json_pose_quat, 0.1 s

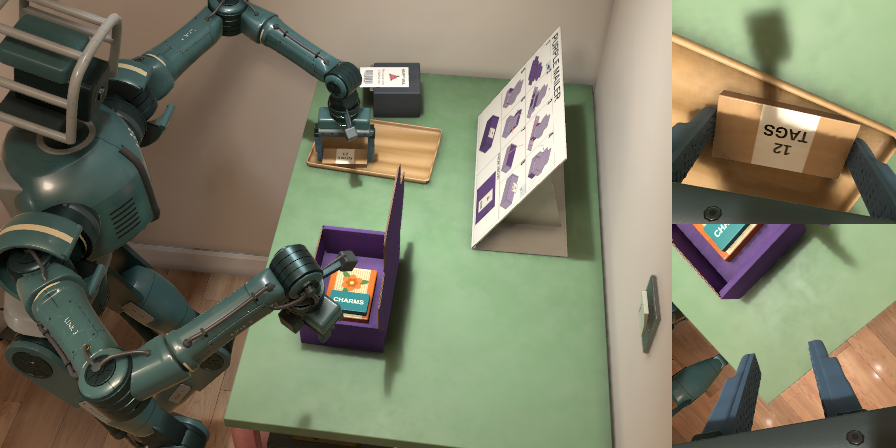R 500 -241 209, 2 27 -96, 85 -50 -13, 39. L 456 384 19, -1 0 -100, -100 -9 1, 101. Base. Camera 713 -1127 1391, -13 68 -72, 99 15 -3
{"right": {"position": [0.500, -0.241, 0.209], "rotation": [0.116, -0.864, -0.484, -0.075], "gripper": 0.039}, "left": {"position": [0.456, 0.384, 0.019], "rotation": [0.003, 0.739, -0.674, -0.001], "gripper": 0.101}, "base": [0.000, 0.000, 0.000]}

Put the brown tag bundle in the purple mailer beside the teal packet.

{"left": {"gripper": 0.097}}
